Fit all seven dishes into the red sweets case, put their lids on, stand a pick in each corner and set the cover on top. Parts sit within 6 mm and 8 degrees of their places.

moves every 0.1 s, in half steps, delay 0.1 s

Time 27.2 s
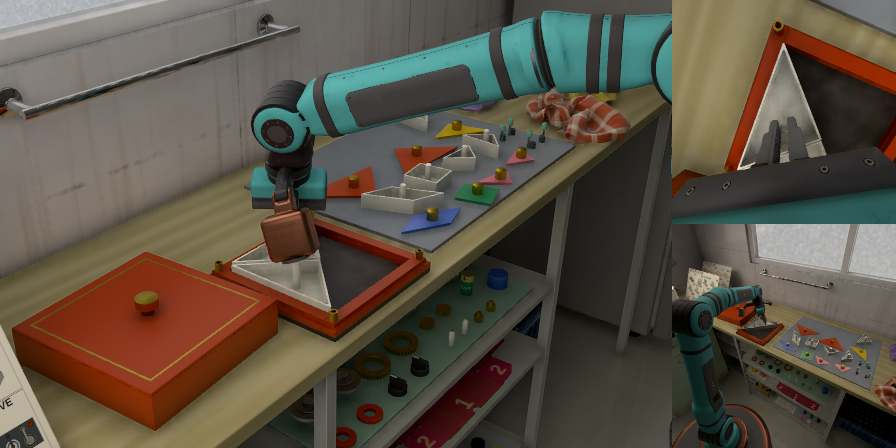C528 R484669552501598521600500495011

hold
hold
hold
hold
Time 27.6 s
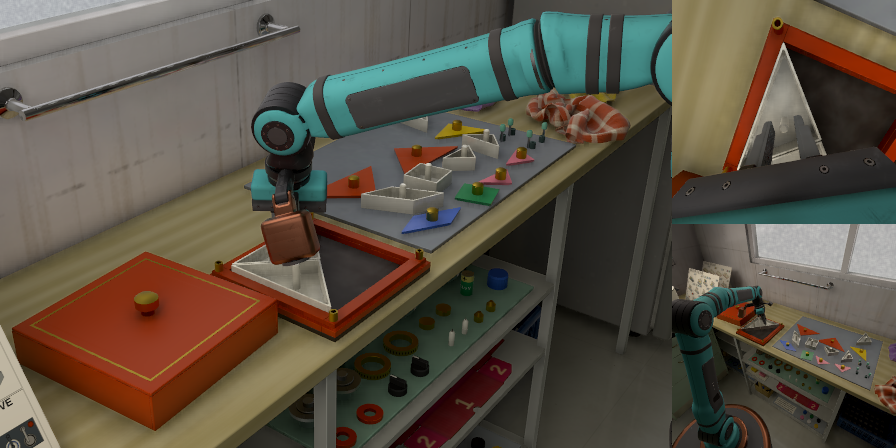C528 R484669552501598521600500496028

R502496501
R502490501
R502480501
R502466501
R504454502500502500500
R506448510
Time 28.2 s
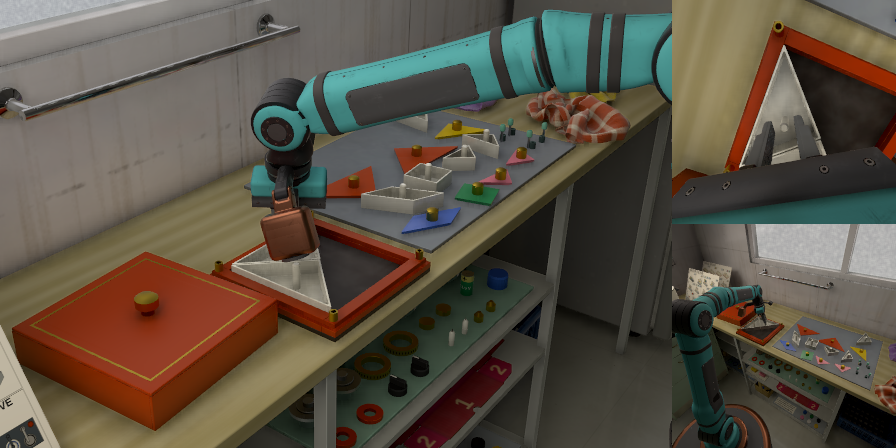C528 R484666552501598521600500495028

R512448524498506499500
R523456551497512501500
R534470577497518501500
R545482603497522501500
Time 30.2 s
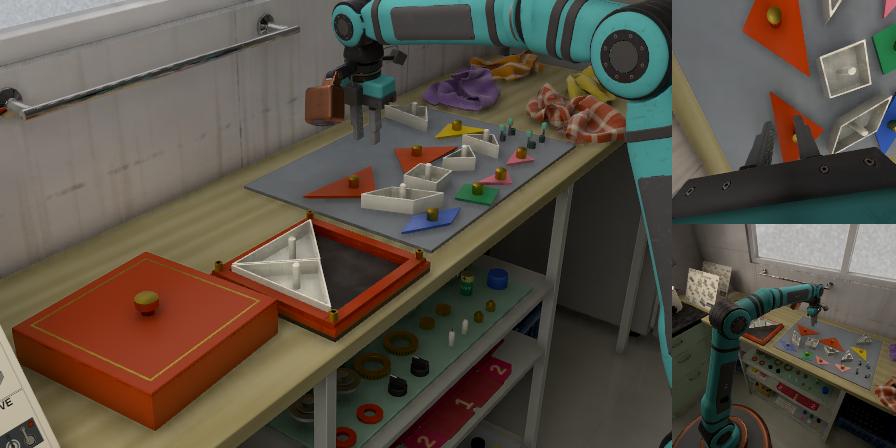C528 R518658640506600507575500434028

R554496630498528504500
R554496630498528504500
R554498630498528504500
R554498630498530504500
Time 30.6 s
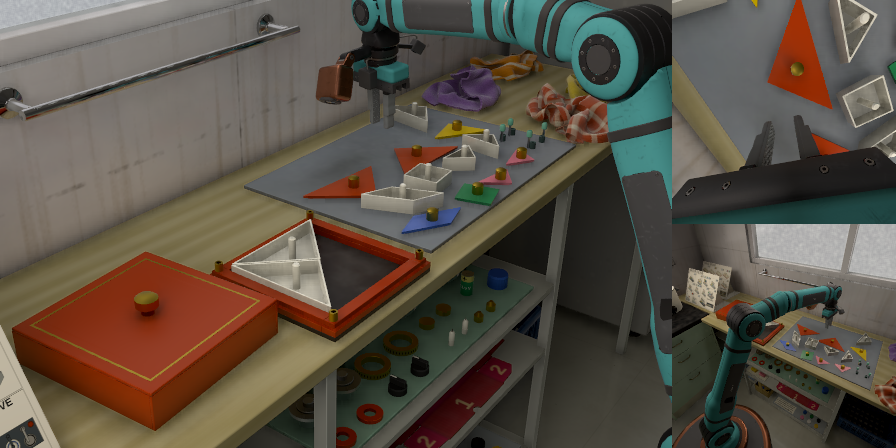C528 R527657661505600504563500422028

R554498630498530504500
R554498630498530504500
R554498630498528504500
R554498630500528504500
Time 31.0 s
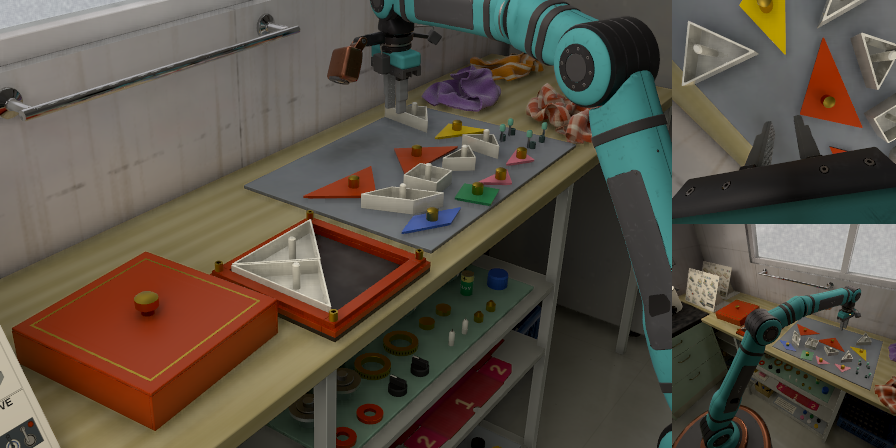C528 R535658682503600501549499413028

R553502627500528504500
R550508619501528503500
R544514605501524503500
R532520580501518503500
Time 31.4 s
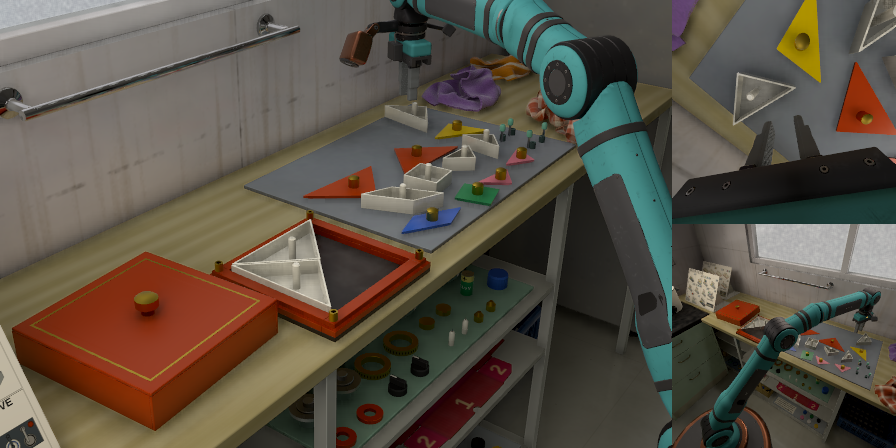C528 R543659703501600500535499406028

R522522552501512503500
R511518526
R506514510
R502508501
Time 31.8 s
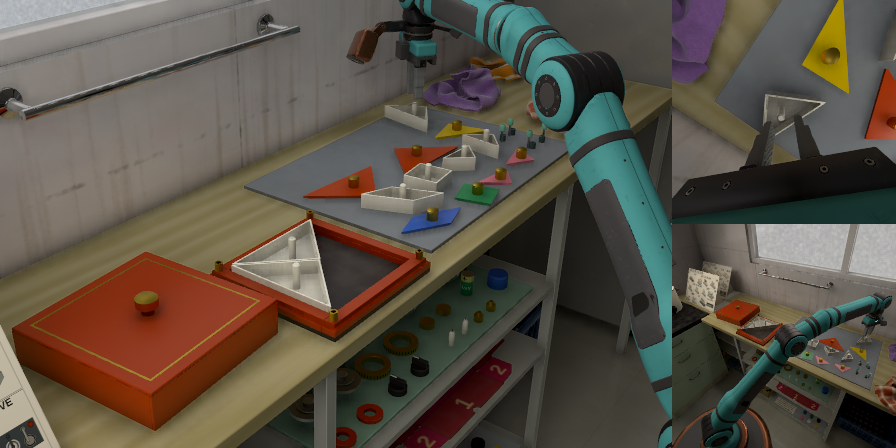C528 R546662712500600500529500404028

R501504498
R501500498
hold
hold
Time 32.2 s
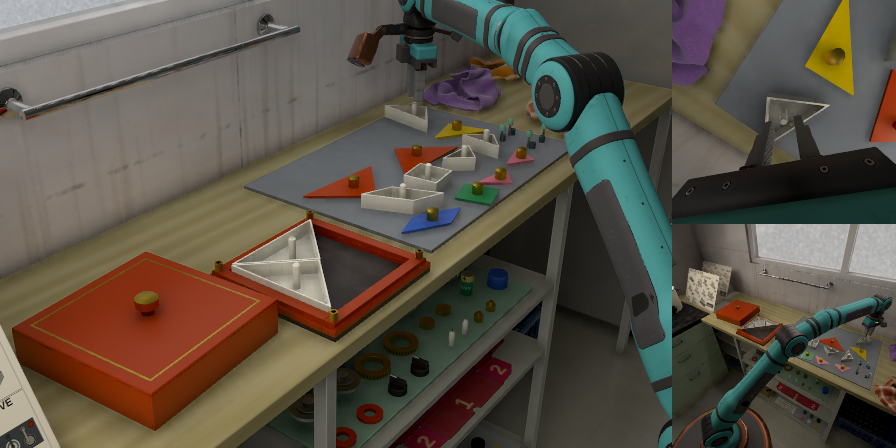C528 R546664712500600500528500404028

R501498498
R499506497
R499514497
R499522497
R501524498
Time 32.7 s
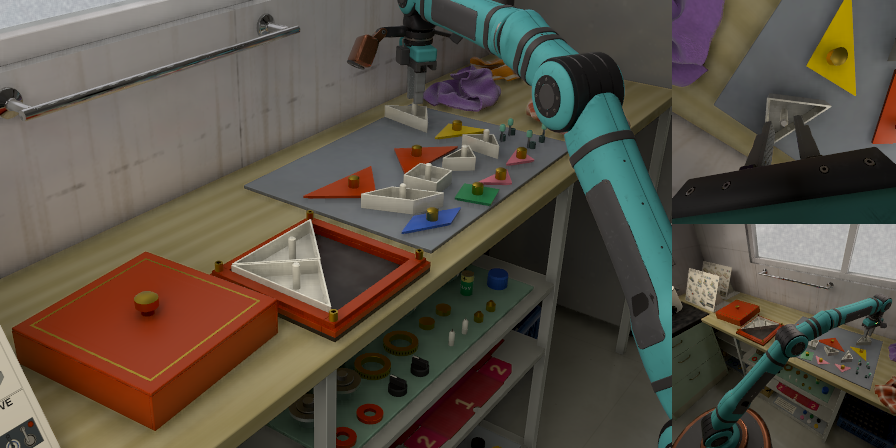C528 R546666712500600500528500404028

R501522498
R501516498
R499510497
R499504497500500500472
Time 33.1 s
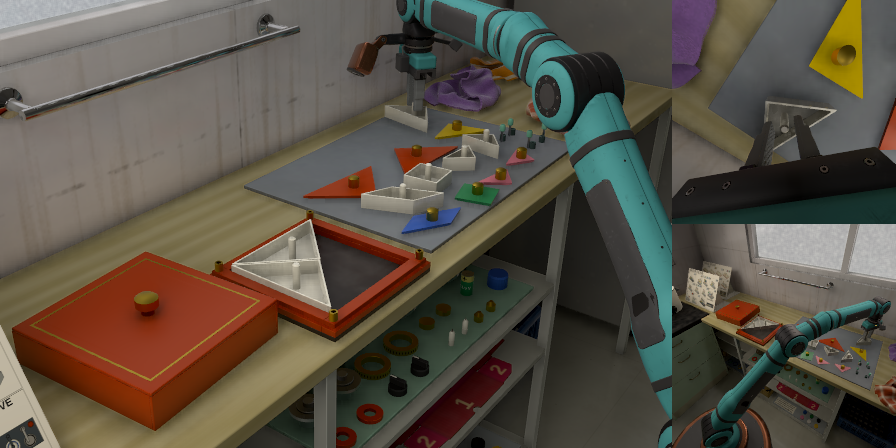C528 R546669712500600500528500404028

hold
hold
hold
hold
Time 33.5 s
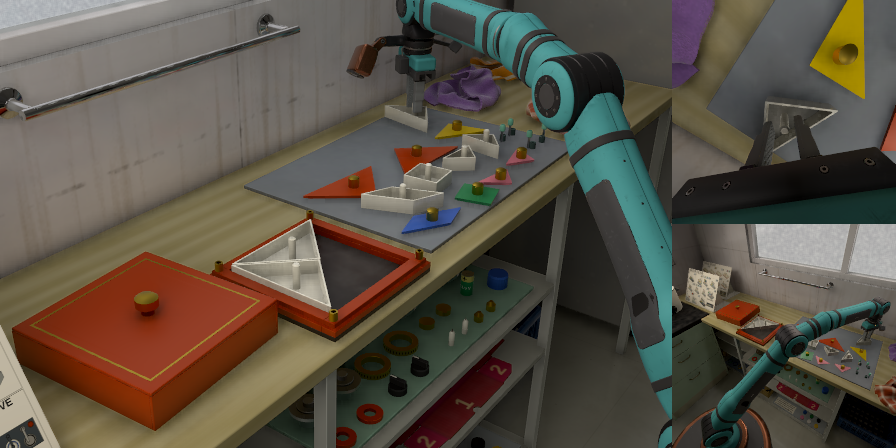C528 R546670712500600500528500404028

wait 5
R502494496
R502488496
R502478496
R500462491
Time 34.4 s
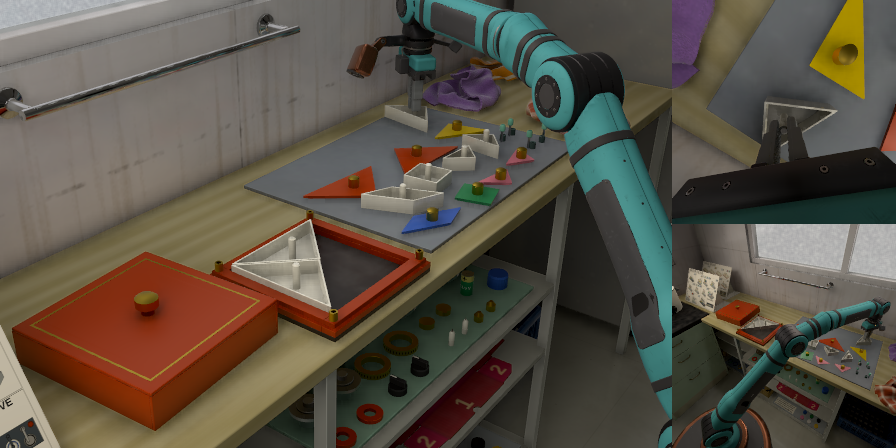C528 R546669712500600500528500404011

R497448480500502500500
R494436456500504500500
R488432428500508500500
R484436397500510500500
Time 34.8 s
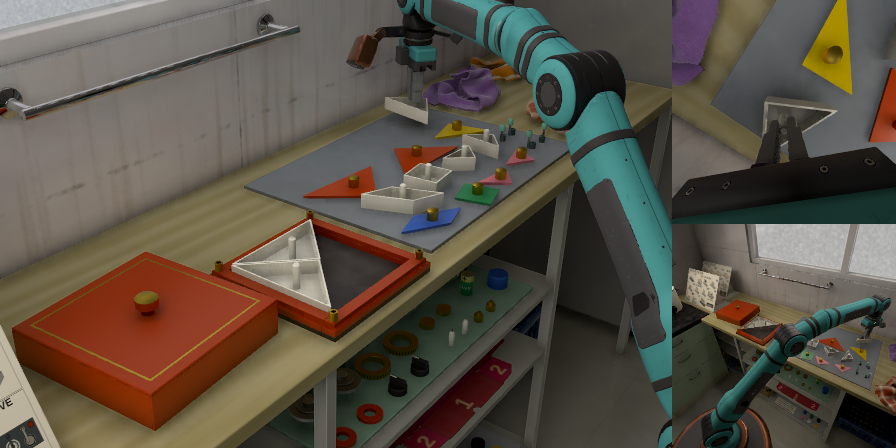C528 R545662709500600500527500404011

R480446374500512500500
R478462362500514500500
R476478356500514500500
R478488353500514500500
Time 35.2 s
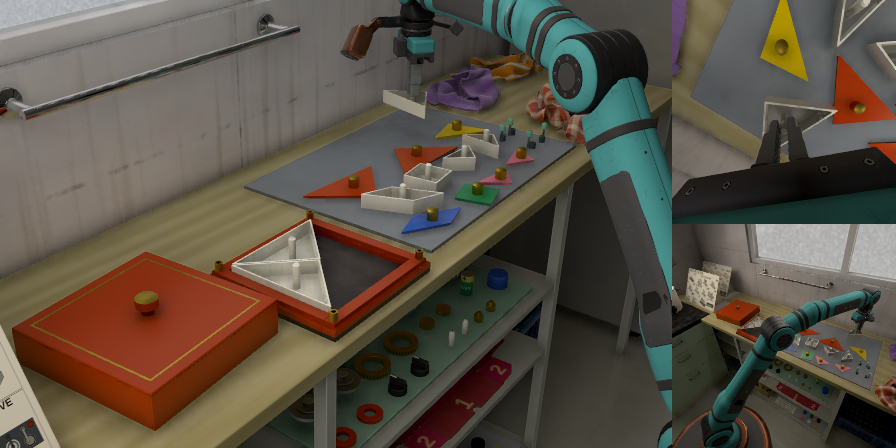C528 R542654690500600500520500402011

R476492352500514500500
R476494352500514500500
R476496352500514500500
R476496352499514502500
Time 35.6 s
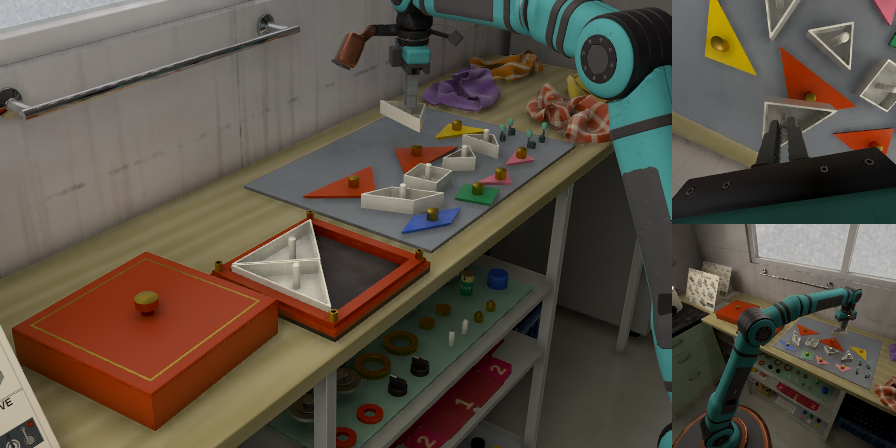C528 R539654666500600500513500401011

R476496352499516502500
R476496352499516502500
R478496353498514499500
R476496352498514499500
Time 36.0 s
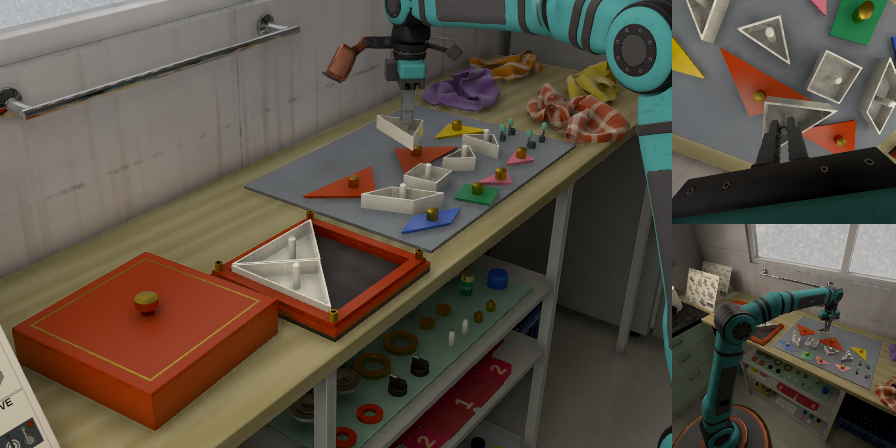C528 R535654643500600500504500400011

R478496353500514500500
R478496353499514502500
R478496353499514502500
R476496352499514502500
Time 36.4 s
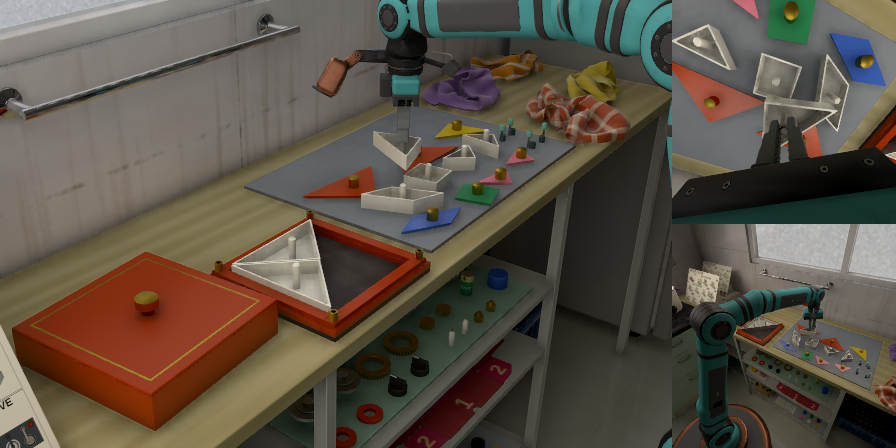C528 R532654620500600500496500400011

R476496352500516500500
R476496352500516500500
R478496353500514500500
R478496353497514501500
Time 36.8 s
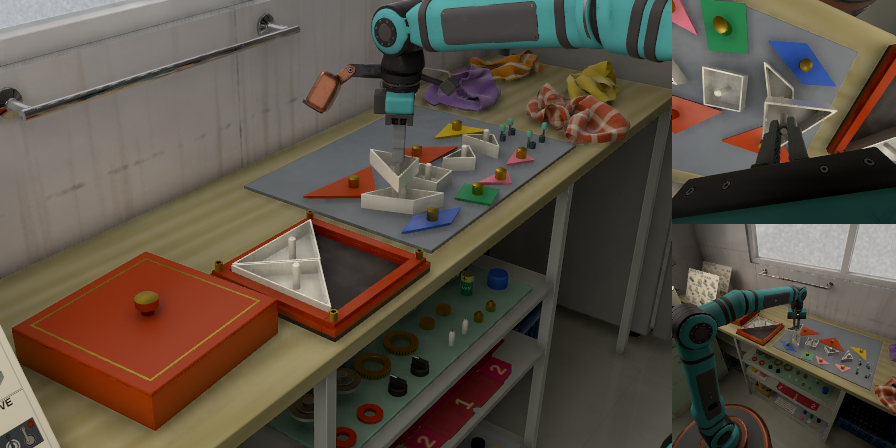C528 R528654596500600501488501401011

R478496353497514501500
R477496355499514502500
R477498355500514500500
R478498357500514500500
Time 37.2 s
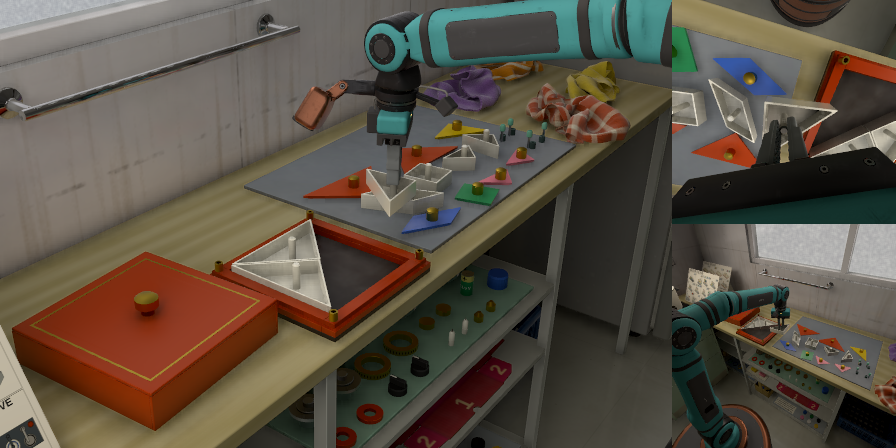C528 R525654576500600500481500402011

R479502363497514501500
R483508382497512501500
R486514407499510502500
R490520441
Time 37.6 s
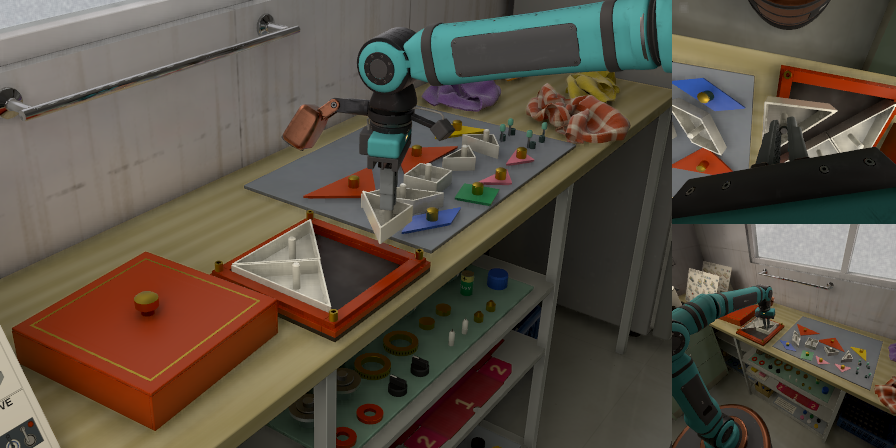C528 R521654552500600500473500404011

R495524466
R498522486
R501516494
R501510498
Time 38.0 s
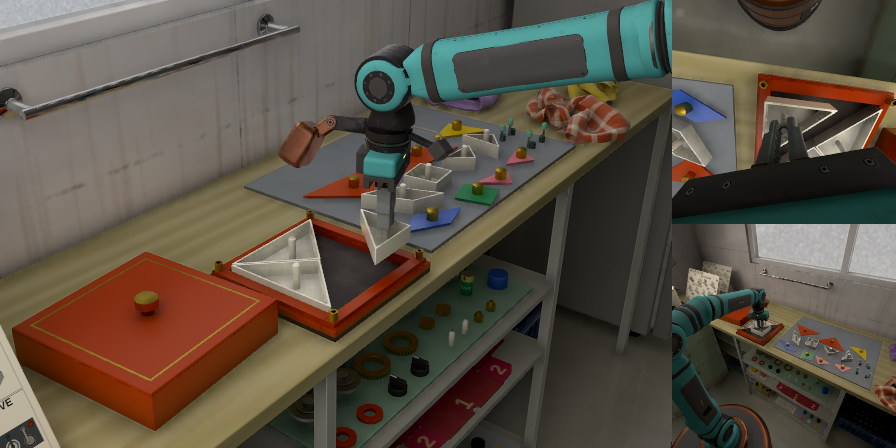C528 R520658546500600500471500404011

R503506499
R503504499
R503502499
hold
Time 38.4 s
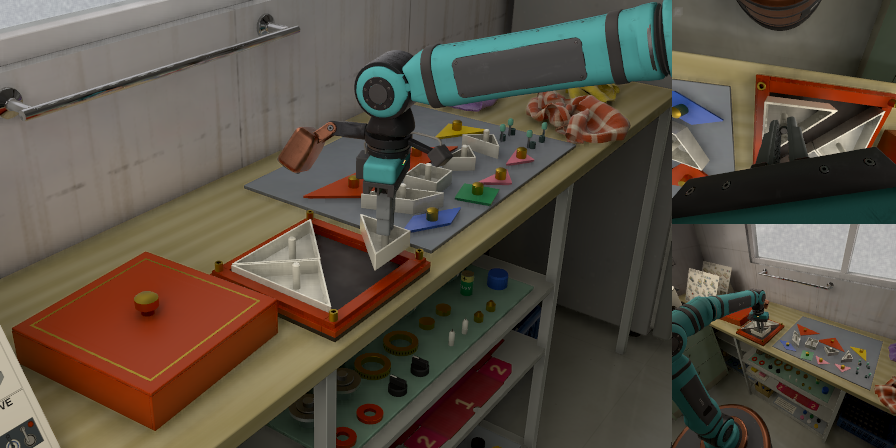C528 R520660546500600500471500404011

hold
R500498500
hold
hold
hold
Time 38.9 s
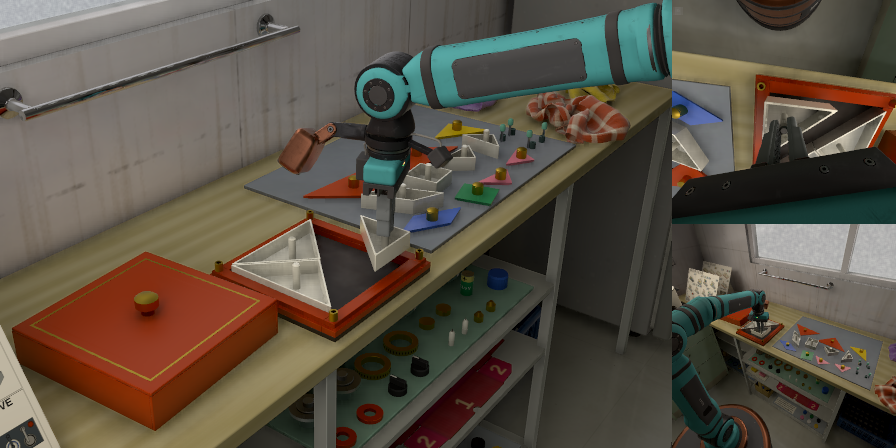C528 R520660546500600500471500404011

R503498499
R501502498500502500500
R500506500
R500508500
R500510500
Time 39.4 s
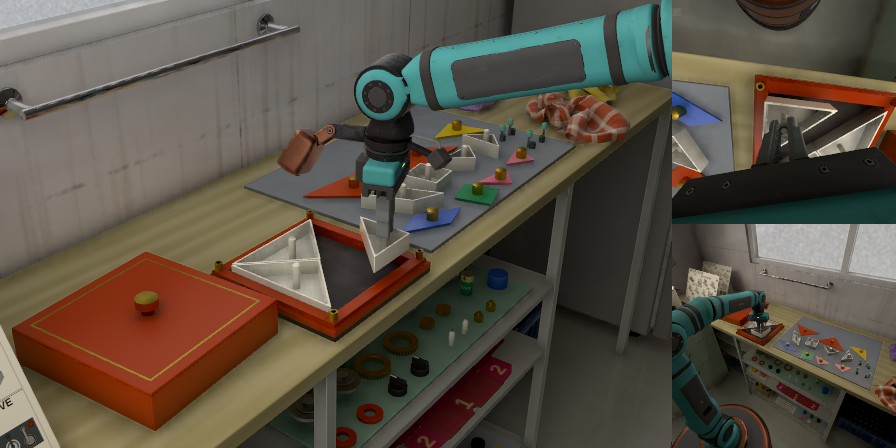C528 R520661546500600500470500405011

R503510499
R503512499
R503512499
R502512501
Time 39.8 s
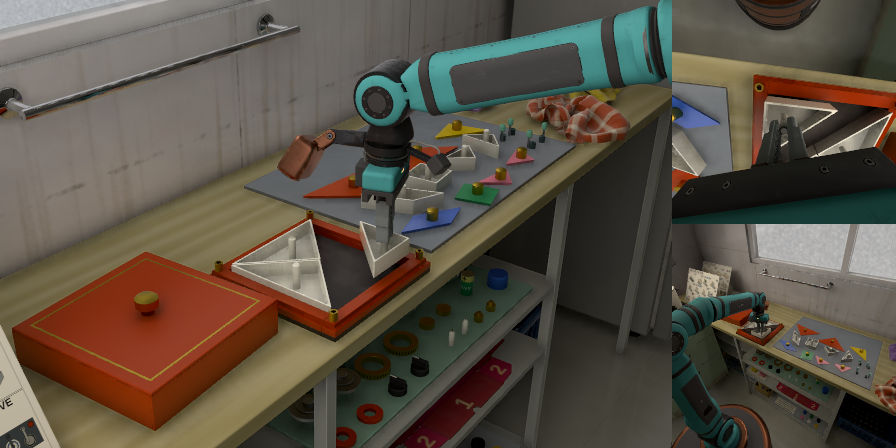C528 R520664546500600500470500405011

R500512500
R500512500
R501512498
R503510499
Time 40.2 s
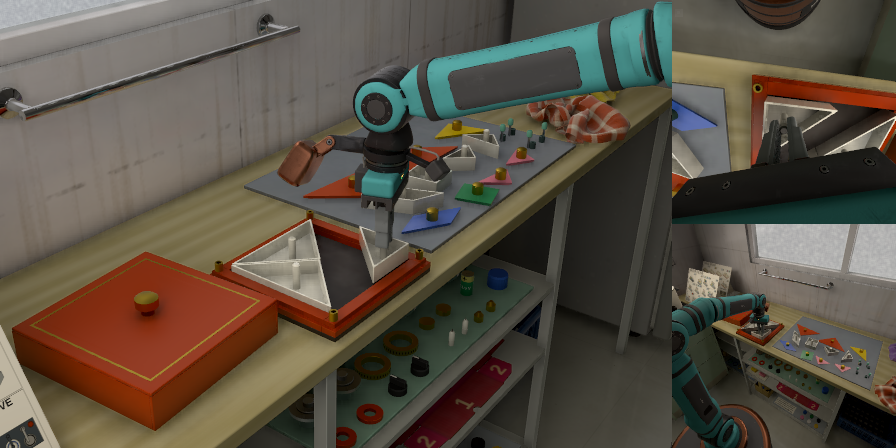C528 R520666546500600500470500405011

R503510499
R503510499
R503512499
R501512498
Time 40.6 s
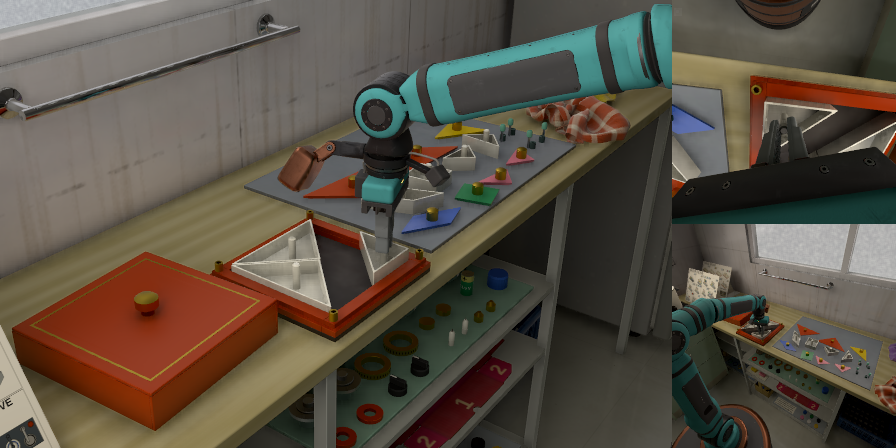C528 R520668546500600500470500405011

hold
R500504500500500500517
hold
hold
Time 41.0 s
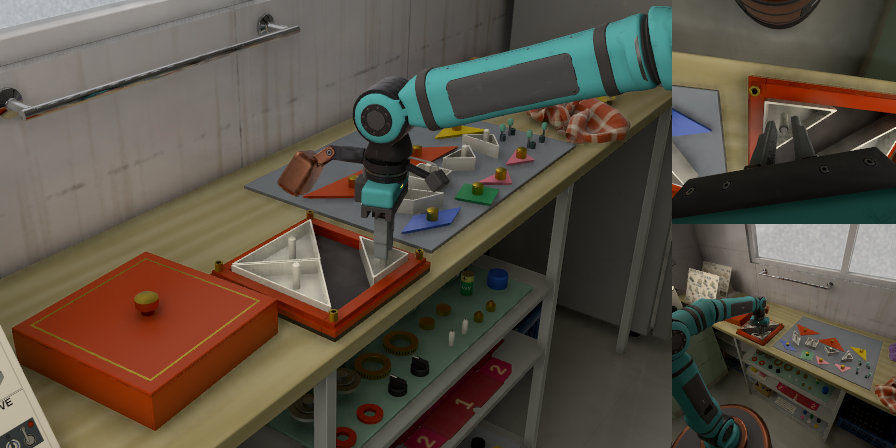C528 R520670546500600500470500405028

hold
R503498499
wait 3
R503490499
R503480499
R501466498
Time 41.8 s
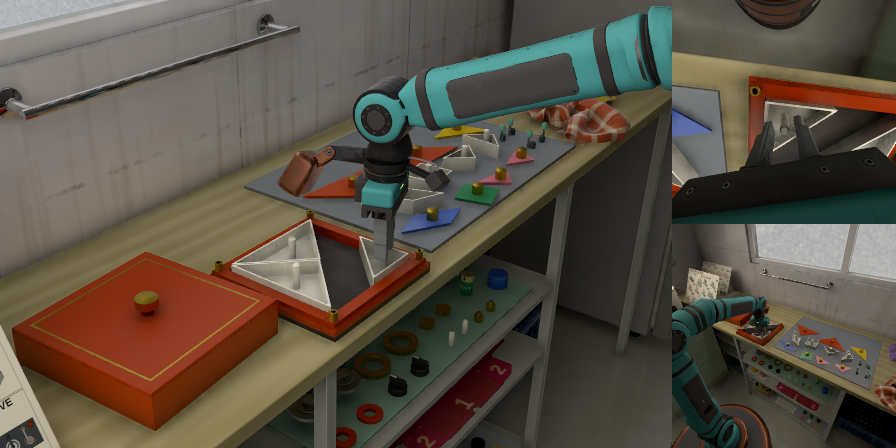C528 R520669546500600500470500405028

R502454501
R503448511
R507450526500502500500
R512462554
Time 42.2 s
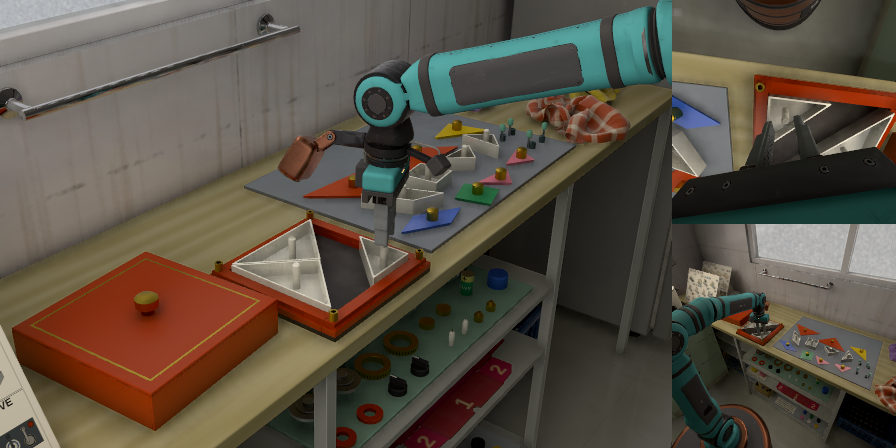C528 R520661548500600500470500405028

R518474582500504500500
R526486609500506500500
R529492626500506500500
R533496635500506500500
